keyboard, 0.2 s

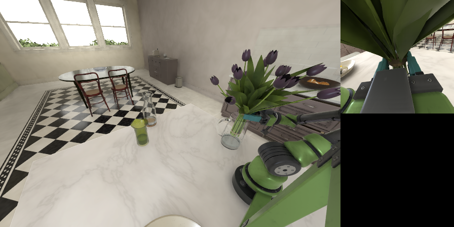R 397 335 506, -97 -6 22, 22 0 98, 49. Camera 1481, 0 55 83, 100 0 0

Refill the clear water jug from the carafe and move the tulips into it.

> d4 f1 s1 z40
